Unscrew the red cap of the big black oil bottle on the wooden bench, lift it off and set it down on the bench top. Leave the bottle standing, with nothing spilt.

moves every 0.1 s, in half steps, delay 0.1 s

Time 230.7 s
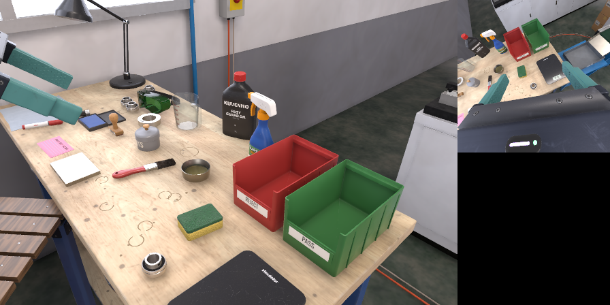C532 R455545350571561535545499410110e296485367

hold
R506500515496498500500
R514502536488496498500
R525506569477496496500
R536510600469496494494
R546512627464498494500
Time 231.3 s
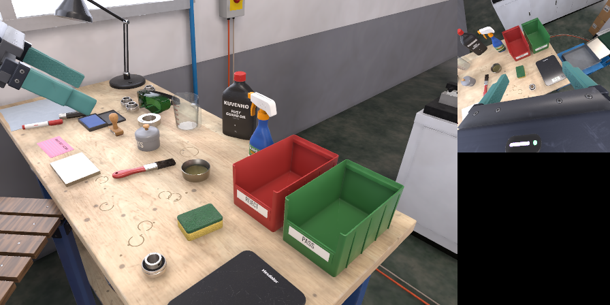C532 R458546358571563531546491412110e296485367

R553514639467500493489
R556514646474500493500
R556514650485498494483
R555516655493492496500
R553516658501486498495
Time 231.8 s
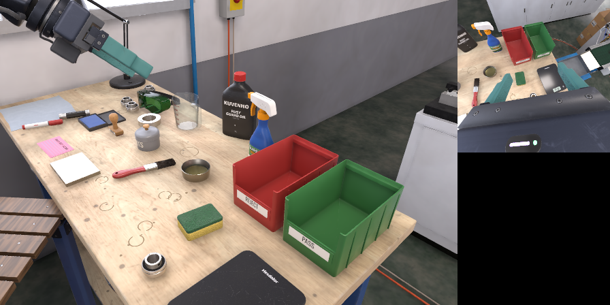C532 R470549388574565519546472416093e303484375

R553518658504482500500
R552518657506480501494
R552520657506478501500
R552520657506478501495
R550520647503482502500
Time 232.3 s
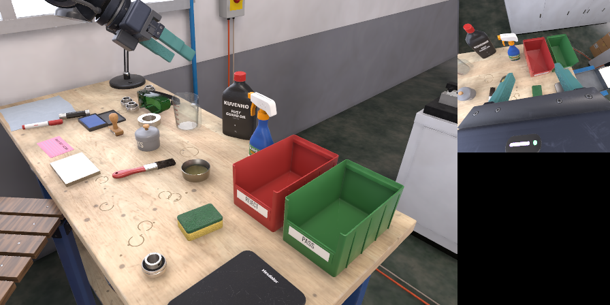C532 R481553422570564530557474422077e321480374

R546520631503484502500
R540518617502486501494
R532514591503488499500
R522508563
R514504540501494498500
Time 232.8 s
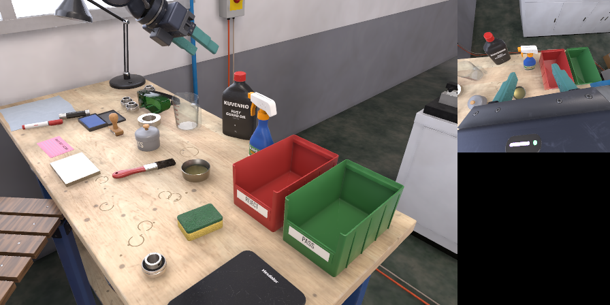C532 R490557448566564538565475428071e346478367

R512506532500496500500
R511506529500496500500e536504493
R511506529e530504503
R508506530500496500500e524504511
R510506531e524504514
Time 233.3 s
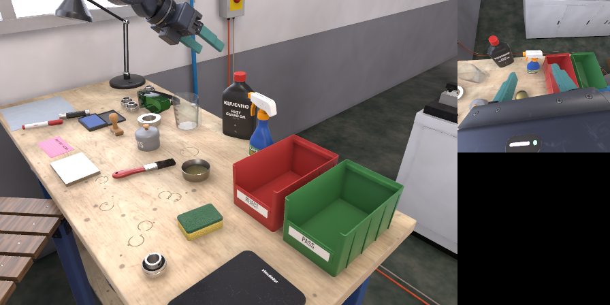C532 R492558455565564540567475430071e356479364

R510506531500496500500e522504514
R510504531e521504516
R512506532500496500495e522504517
R512508539500496500500e527506522
R516512546500494500500e532508525
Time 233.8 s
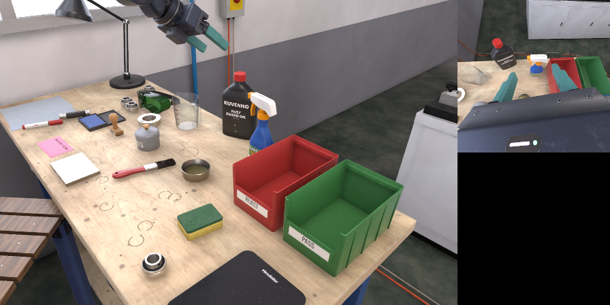C532 R495559461564564542569475432070e361480367

R516512553500494500500e536508529
R518512554498494499500e538510530
R517512555498494499500e535510531
R525518574495492504500
R535530602488490514500
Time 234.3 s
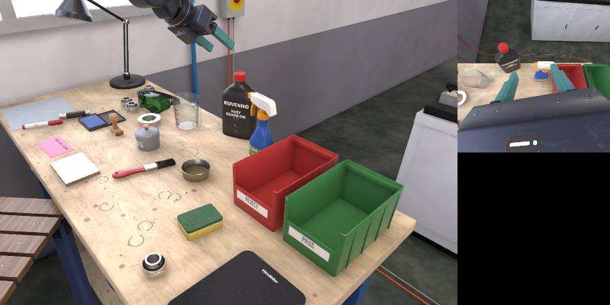C532 R498562473562565544572475435066e368482373

R542544626476486526500
R541552631465486538500e639568603
R536556623460486546500e633582627
R530556611457486547500e615594647
R526556601457486547500e599608659
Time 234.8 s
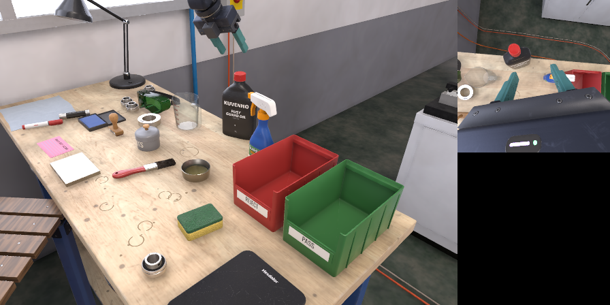C532 R507571498540585533583481447066e393492390

R520554587459488544500e586618661
R517554572460490542500e577628653
R511548559464492540500e573634635
R507542545471492532500
R504534530477494524500
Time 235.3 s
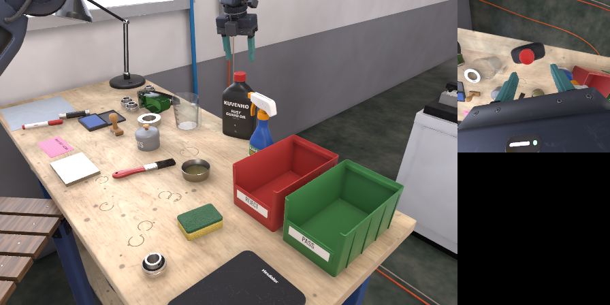C532 R511583515508599508591496458066e412518423

R503522515
R503512506493498508500
hold
hold
R500500500
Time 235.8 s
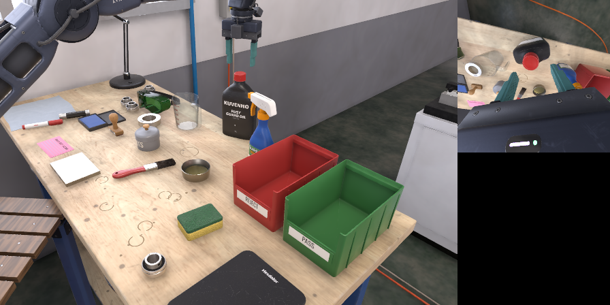C532 R511587518499600500592500461066e420532433

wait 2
R499520506
R498542512501500498494
R498560515
R498558512500500500485
R499542506
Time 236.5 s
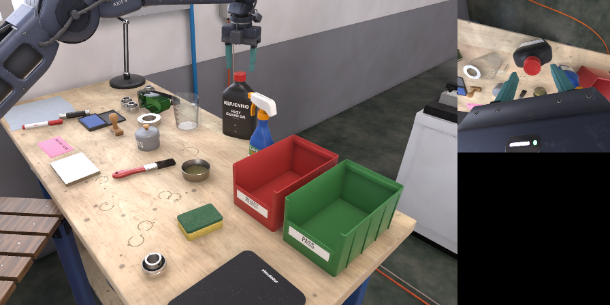C532 R511594520500600500592500461060e420533434

R498528503
hold
hold
hold
R500500500500500500460
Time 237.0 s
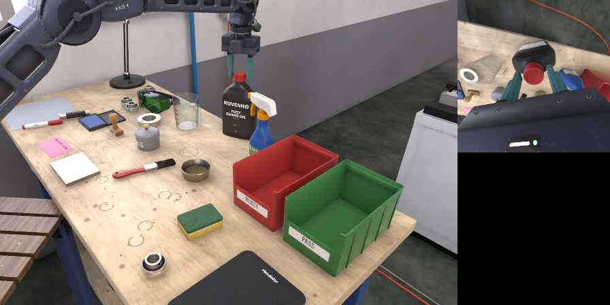C532 R511599521500600500592500461051e420534435

R500500500500500500460
R500500500500500500460
R500500500500500500461
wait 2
R500508500
R500522500
R502534501
R502544501
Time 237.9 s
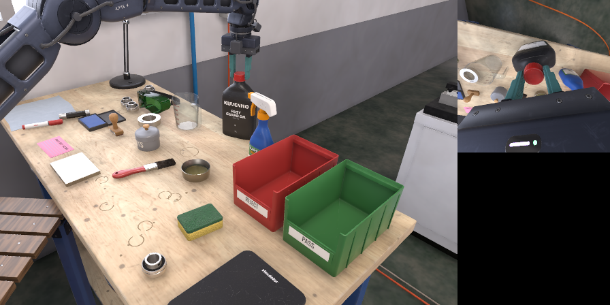C532 R511599521500600500592500461038e420534435

R502550501
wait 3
R502554501
R502558501
R502560501500494500500
R502560501499488502500
R502558501497476501500
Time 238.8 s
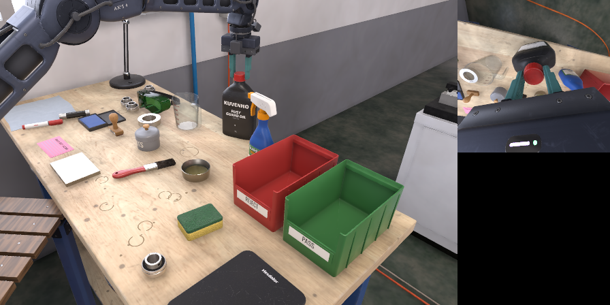C532 R511599521501600501592500461039e420534435

R502558501497464501500
R502558501497450501500
R502556501499440502500
R502556501496430503500
R502552501497428501500
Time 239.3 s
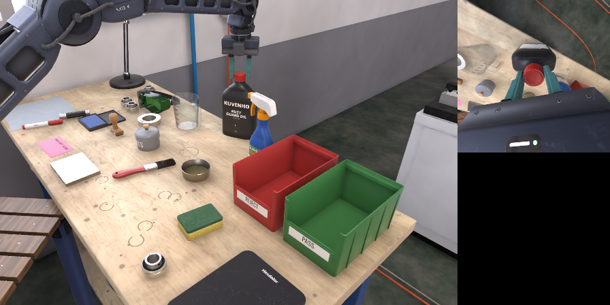C532 R511600521500600501599500489039e421534433

R502550501497446501500
R502550501497470501500
R502550501497488501500
hold
hold
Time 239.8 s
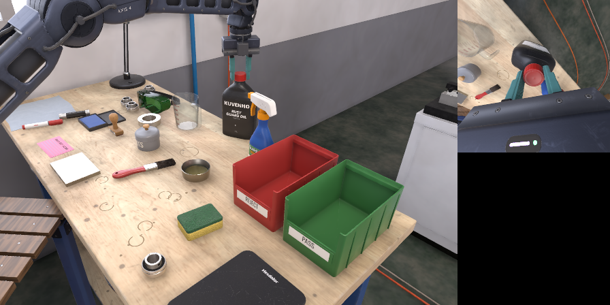C532 R511600521500600501598499517038e422534432

R502542501497476501500
R500534500497448501500
R500526500497414501500
R500520500498390499500
R500518500498372499500
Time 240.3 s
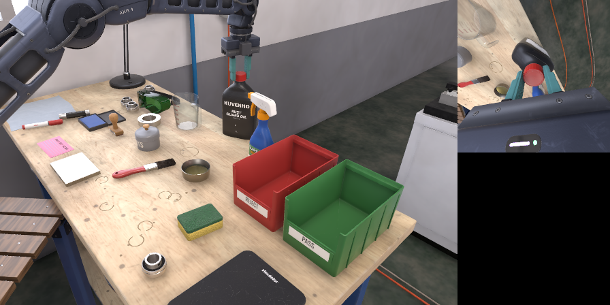C532 R511600521500600501588500548038e423534431

R500518500498360499500e527510476
R502518501498354499500
R502518501498352499500
R502518501499350497500
R502518501501350498500
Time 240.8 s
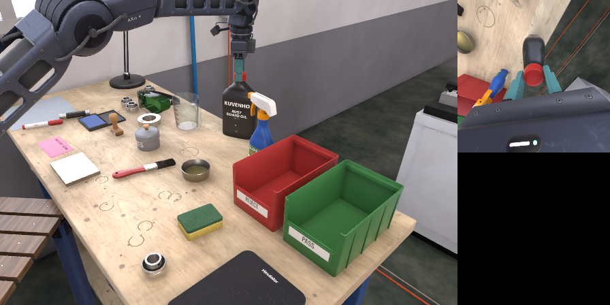C532 R511599521499600500503500600038e429536427

R502518501501350498500
R502518501501352498500
R501518503501352498500
R501518503500352500500e529518477
R501518503500350500500
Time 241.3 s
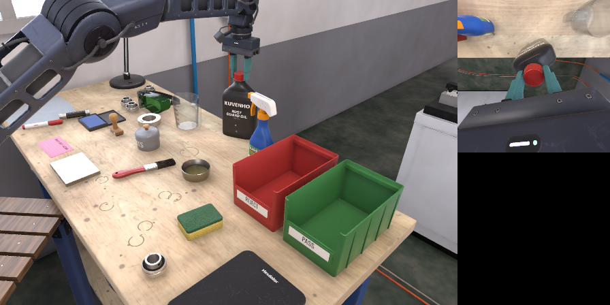C532 R511599520500600500413500549038e433538423

R501518503500350500500
R499518502502350501500
R499518502502352501500
R499518502502352501500
R499518502500352500500e528522479
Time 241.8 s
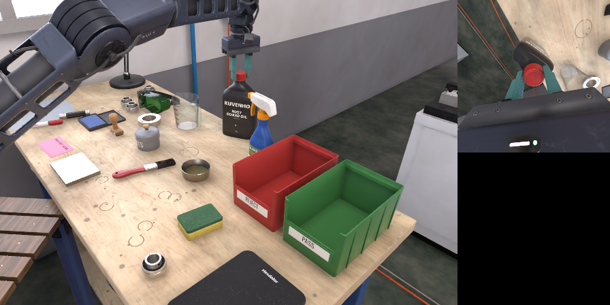C532 R511599520500600500417500445038e438541419

R499518502500350500500
R497516501499352502500
R497512501499360502500
R497506501499374502500
R498492499499404502500
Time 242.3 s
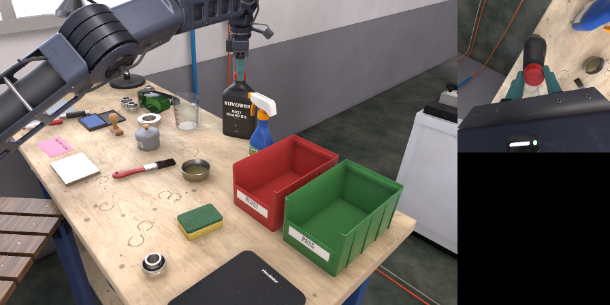C532 R511599521501600500508500400038e442545416

R498478499499436502500
R498458499500466500500
R497448501
R499454502
R500468500
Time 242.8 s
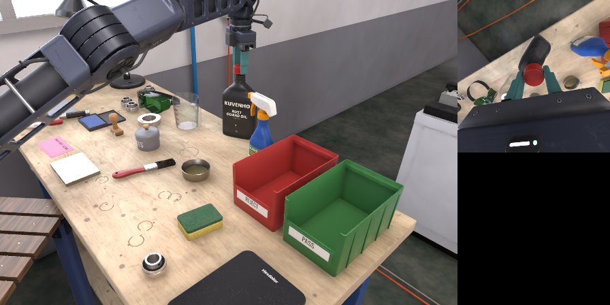C532 R511592521500600500545500411038e442545417

R501482498
R500492500
hold
hold
hold
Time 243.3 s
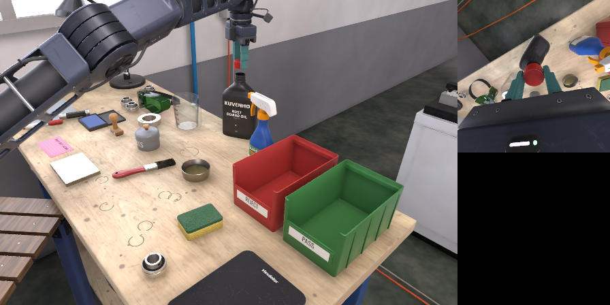C532 R511589521500600500545500411038e442545417

R484498488
R465498473e503464445
R436496450e498434409
R414500436
R394506423
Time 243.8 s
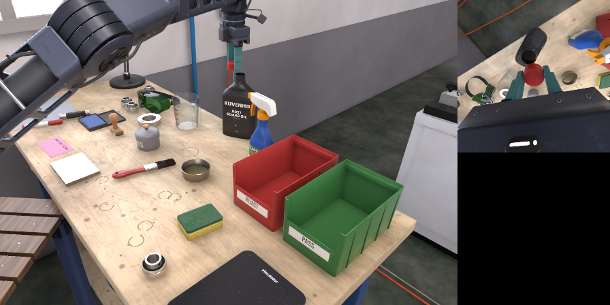C532 R504589516501600500545499411038e442540410

R384518417
R387544416
R396570423
R418600438
R438620451
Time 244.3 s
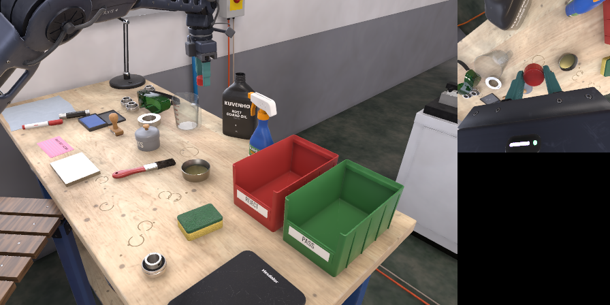C532 R481598499501600500545500411038e435520386

R457638467e520516477
R469644478
R480650487
R487646490
R492632493
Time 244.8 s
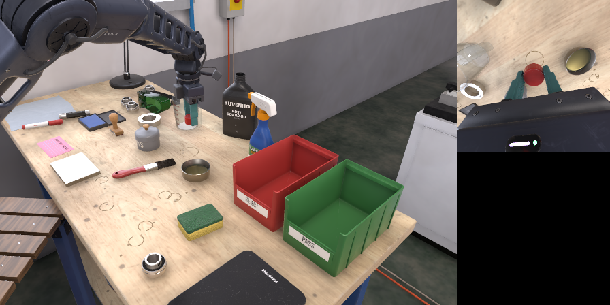C532 R473631492500600500545500411038e440525381

R496614495
R498586499
R500562500
R500540500
R498526499
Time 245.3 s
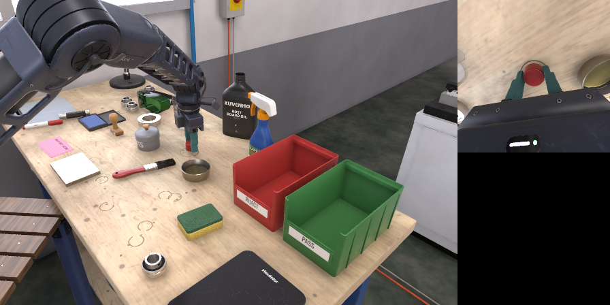C532 R472649492500600500545500411038e444531385

hold
R500504500
hold
hold
R500502500
R500500500500500500528
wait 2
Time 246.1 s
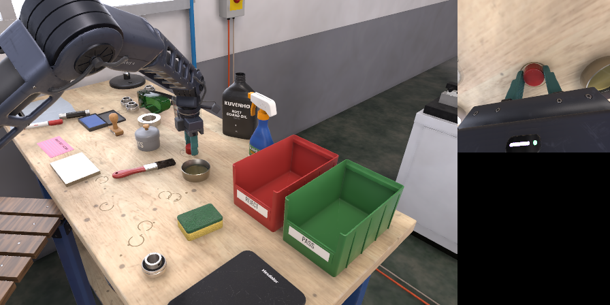C532 R472651492500600500545500411038e445532385

hold
hold
hold
R500496500
R500482500
R500464500503500499514
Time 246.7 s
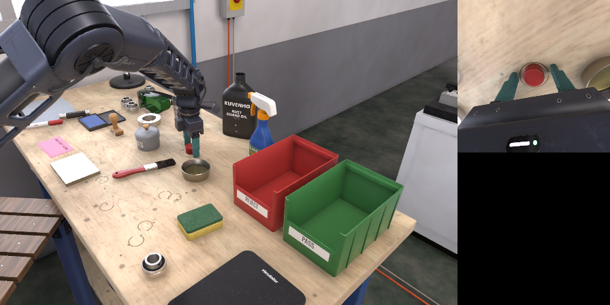C532 R472651492500600500545500411066e445532385

R503440504509500491500
R504420505520500481531
R509398509532500467500
R510384510541500459540e407394441
R512374511547500453540e386386445
